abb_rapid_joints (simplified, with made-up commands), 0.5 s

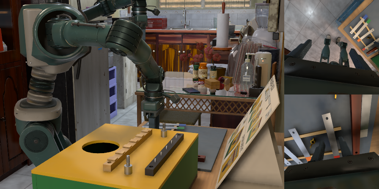R joints 93 61 -124 119 -105 62 93, 358 -269 64, 0 0 -100, -51 -86 0, 40. L joints 110 39 -88 110 -70 98 -108, 395 133 349, 0 0 -100, 0 -100 0, 110. Torso joints 445. Base. Camera 36 -1523 498, 21 95 -22, 98 -22 -1
T_ROB_R: MoveAbsJ [93.3,60.7,-124.5,119.3,-105.5,61.8,92.5], v10, fine, tool0;
T_ROB_R: g_MoveTo 40.2;
T_ROB_L: MoveAbsJ [110.2,39.2,-88.2,109.9,-70.2,98.1,-107.6], v10, fine, tool0;
T_ROB_L: g_MoveTo 110.0;
Set_torso [444.8];
Set_base [0.0,0.0,0.0];

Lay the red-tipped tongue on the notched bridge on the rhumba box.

T_ROB_R: MoveAbsJ [85.1,59.1,-121.6,115.6,-110.0,59.4,93.2], v80, fine, tool0;
T_ROB_L: MoveAbsJ [110.1,39.2,-88.2,110.0,-70.3,98.0,-107.6], v10, fine, tool0;
Set_torso [445.6];
